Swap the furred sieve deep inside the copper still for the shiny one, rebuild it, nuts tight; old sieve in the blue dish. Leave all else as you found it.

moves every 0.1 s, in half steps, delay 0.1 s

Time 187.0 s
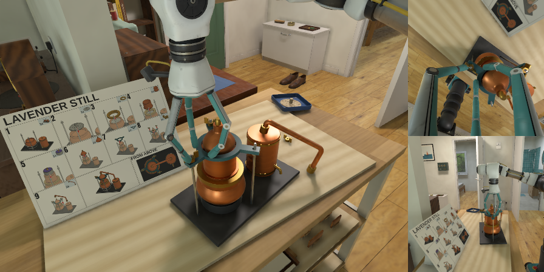C535 R486586358500600500571500571043t500471700i523514699m476514700e565516399

R463500452
R477496425
R501496434i500499501
R531498457
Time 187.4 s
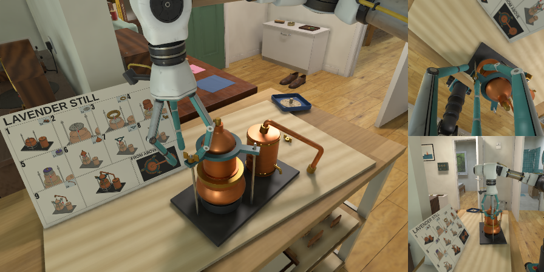C535 R482586351500600501571499571044t500473699i523514699m478520700e558515394

R557498487m499493499
R573498512e561494539
R554498531m501500500
R520500544i496505499m500501500
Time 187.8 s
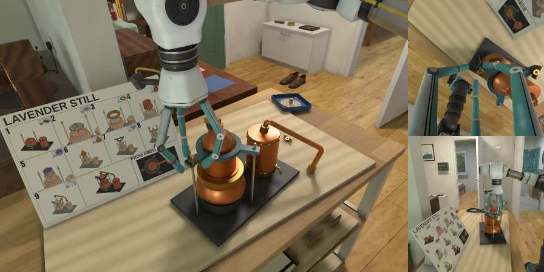C535 R489586349499600501571500571044t500473699i530507700m476513699e565514399

R481500552i495505499
R453500551i498502499
R444500527i499501500
R450500493
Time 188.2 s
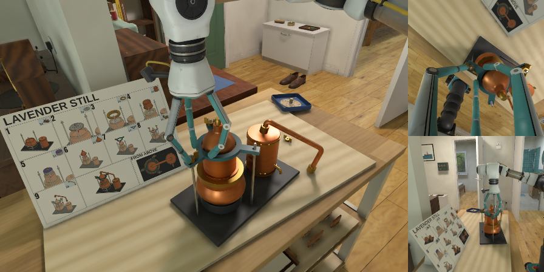C535 R487586357500600500571500571043t500471700i523514699m476514699e565516399

R464500454
R477496427
R501496434
R531498457
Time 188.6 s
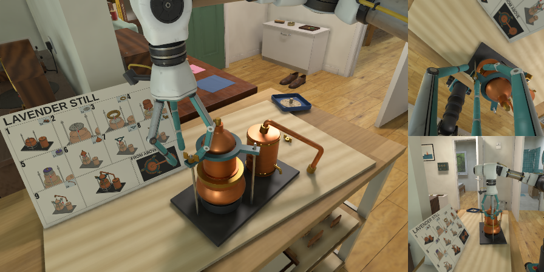C535 R482586352500600501571499571043t500473699i523514699m479520699e558515394

R556498486m498493500
R571498512m500498500
R547500523
R501504525i496504500m501501500e512504508
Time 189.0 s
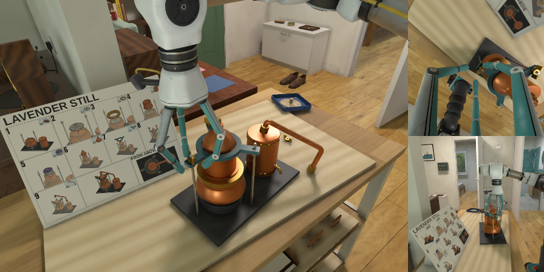C535 R489586349499600501571500571044t500473699i529507699m476513699e565515399

R469506520499526498500i494505500
R463504509499570498500i496503500
R479502501500586500500i499501500
R494498496500566500500
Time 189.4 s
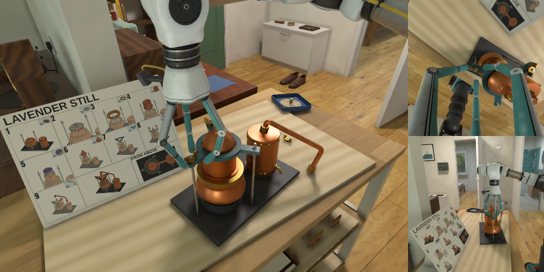C535 R486587353501600500584499554042t500473699i523515700m476514699e563514397

Ri501499500
hold
hold
hold
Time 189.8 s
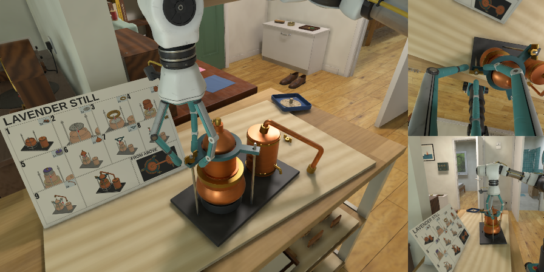C535 R486587352500600500593500536042t500473699i523514700m476514699e563514397

Rt500503500i497498500m502499500
Rt500508500i493496500m507496500
Rt500512500i489494500m510494500
Rt500512500i499500500m510494500
Rt500500499i496499498m501499499
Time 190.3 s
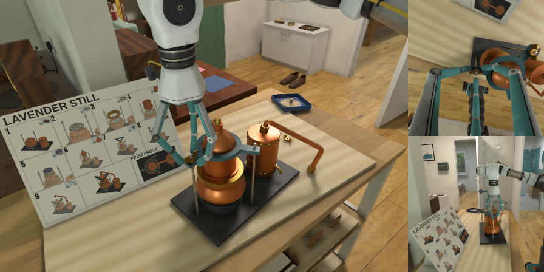C535 R486587353500600500593500536025t500483700i519510701m485509699e563513397

Rt500502498i491496497m503498498
Rt500507497i485492495m508495496
Rt500506498i490495497m506497498
Rt500507498i493496498m506497498
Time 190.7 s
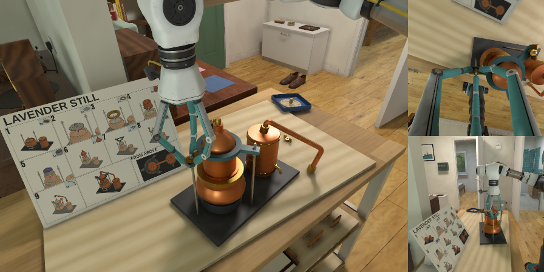C535 R486587353500600500593500536014t500485698i511506698m489506697e563513397

Rt500507498i492496498m507496498
R500498496500508500500t500508498i490495497m509495497
R500498496500546500500t500509497i489494496m510494496
R500498496500590500500t500510497i488494495m511493496
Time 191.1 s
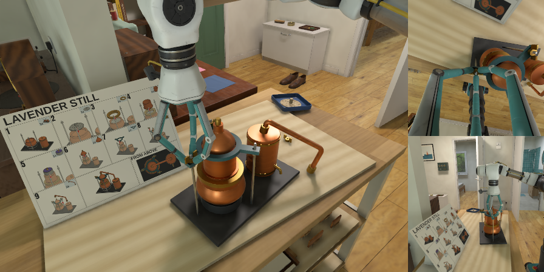C535 R486587353500600500595500530012t500487698i511505698m490507697e563513397

R500498496500626500500i487494495m512492495e503474490
R500498496500640500500t500505499i490498497m506495498
R501498497500644500500i490499497
R501498497500644500500i489500497
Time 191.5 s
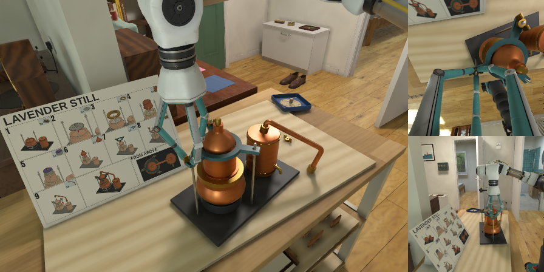C535 R486587353500600500590500457012t500487698i512503698m490506697e564508395

R501498497500644500500t500506498i488500497m507495498
R500498496500636500500t500507497i486501496m509493496e505466485
R500498496502598499500t500508497i485502496m510490495
R500496494500554500500t500508497i484504495m511488494
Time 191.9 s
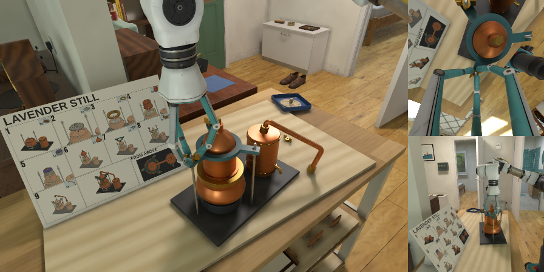C535 R486587353500600500535500406010t500489697i511500697m491509698e565503393

Ri484506496m511487494
Ri485508497m511486494
Ri484509497m511485494
Rm511485494
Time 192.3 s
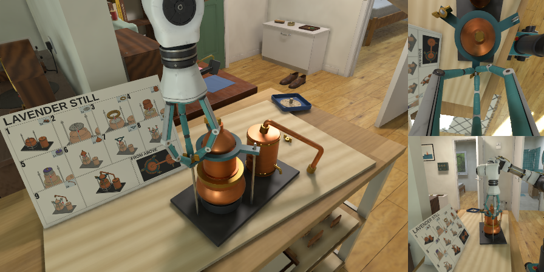C535 R486587353500600499527499404010t500489697i510499697m490508698e565502393

Rt500504499i494502499m506493497
Rt500501500i501500500m500501500
Rt500499500m499501500
R499496496t500499499i502502500m498501500
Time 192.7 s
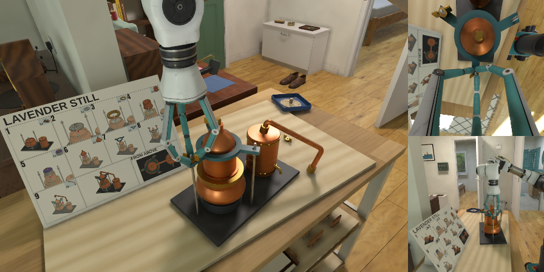C535 R486587353500600499527499404012t500487698i510498696m490509698e565502393

R499482496t500499499i503503500m498501500
R499458496502496499500t500498500i504503501m497502500
R504428500502490499500t500490501i511511502m492504501
R514404510502480499500t500489502i513515503m490504501
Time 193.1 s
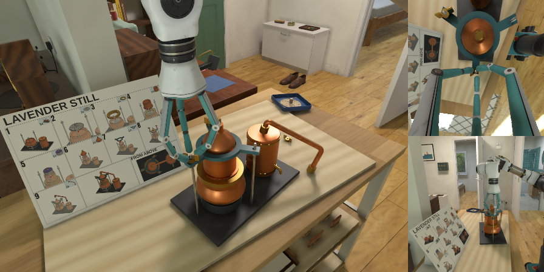C535 R486582353500600500529500404022t500483698i516503697m485511698e565500392

R535402532500468500500t500491502i509511502
R560424559500458500500t500496501i503504501m495501501
R582452583500454500500t500498500
R594476593500454500500i499500500
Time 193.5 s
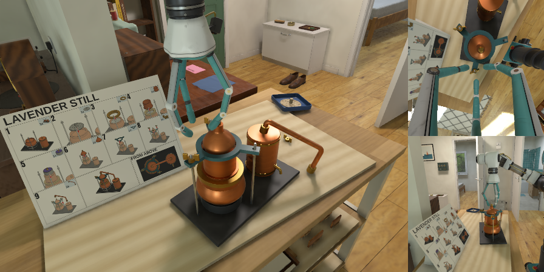C535 R494569361500600500548500412041t500474699i524513699m477514700e576497396

R599488596499456498500t500499500
R599494596499458498500
R597496594501460497500e611532542
R597498594502460499500e612530533
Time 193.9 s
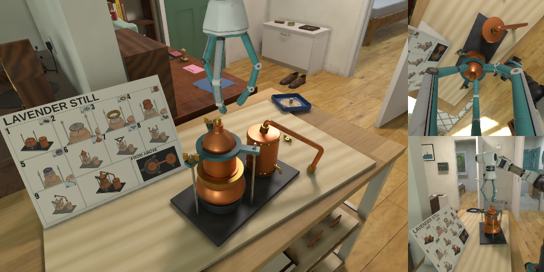C535 R511567377500600499568500427042t500473699i524513699m476514700e595502405

R597498594502460499500e612530527
R599500596501460497500
R597504596501460497500
R597512594501458497500
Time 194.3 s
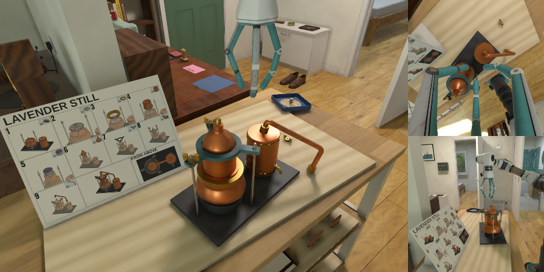C535 R527568394500600500583500445042t500473699i524513699m476514700e614508409

R594524593502456499500
R593536589500454500500e601550503
R589552586500452500500
R584564582502452499500
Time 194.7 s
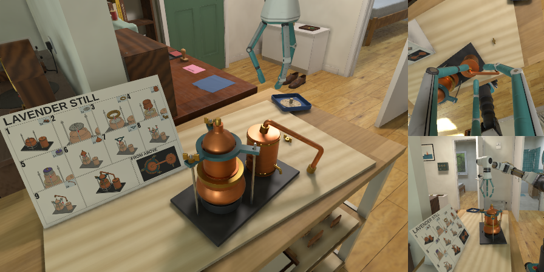C535 R545575412500600499596500472042t500473699i524513699m476514700e631516410

R576580574502450499500
R569594566502448499500
R559608555502446499500
R549616546502444499500
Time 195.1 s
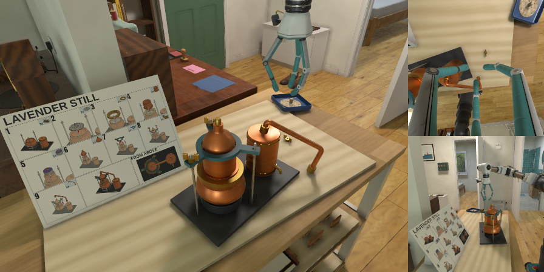C535 R555588422500600500600500497042t500473699i524513699m476514700e643526409

R538624535502446499500e538548494
R529628528502448499500e530544495
R522632520500452500500e516540498
R515632512500456500500
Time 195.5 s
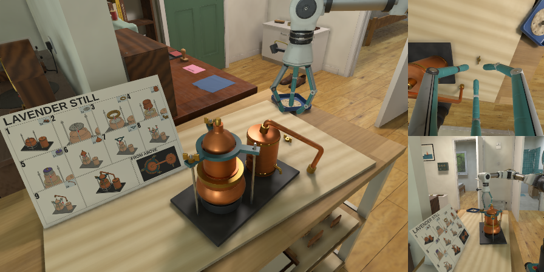C535 R561610428500600500596500527042t500473699i524513699m476514700e647534409

R511620507500462500500
R507600502503470501500
R502568499503478501500
hold
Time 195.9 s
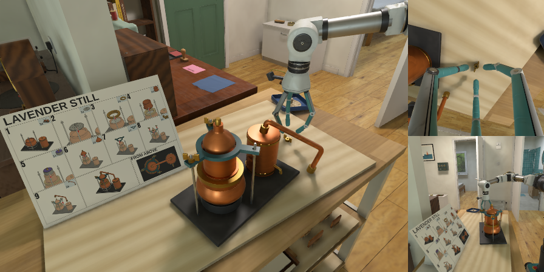C535 R562628429500600500589499545042t500473699i524513699m476514700e647539409

R499510496
hold
hold
R502512499498496501500
R500526500498490501500
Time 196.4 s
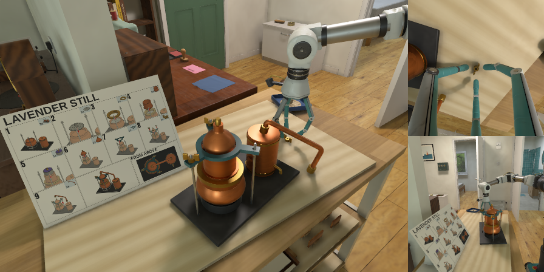C535 R562630429500600501588500547042t500473699i524513699m476514700e647540409

R500536500
R499536498
R501524497
hold
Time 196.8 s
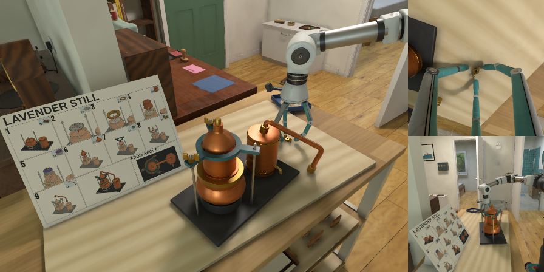C535 R562636429500600500586500551042t500473699i524513699m476514700e646542410

hold
hold
Rt500505500i496498500m505497500
Rt500510500i491495500m510494500
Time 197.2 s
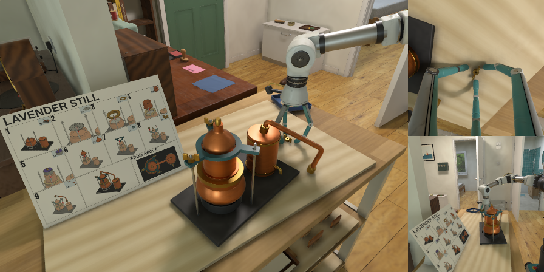C535 R562636429500600500586500551039t500476699i523513699m477513700e646542410

Rt500511500i490495500
Rt500511500i490495500m511494500
Rt500504500i496498500m512493499
Rt500504500i496498500m512493499
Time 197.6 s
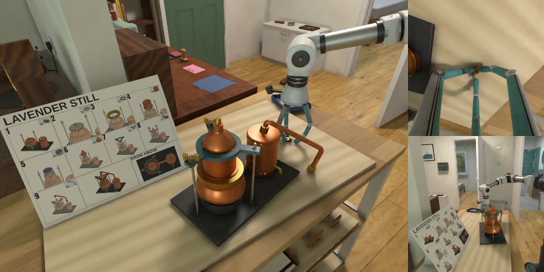C535 R563636429501600499586500551022t500487699i513508700m479512701e646542410

Rt500502499i497497498m506496497
Rt500505498i493495497m510494496
Rt500505498m508495497
Rt500505499i496494499m504498499
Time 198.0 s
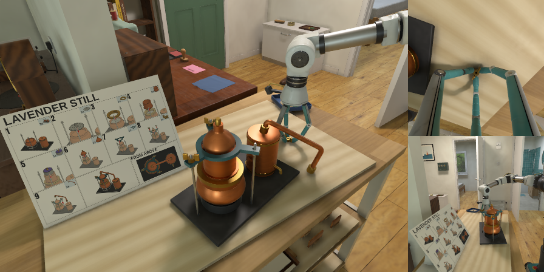C535 R562637429500600500586500551014t500488699i510508698m487508698e646542410

R499492498i496493499m502499500
R499476498500498500500
R499450496500490500500m501498500
R498418494500478500500t500504499i498494499m498499500e509474495
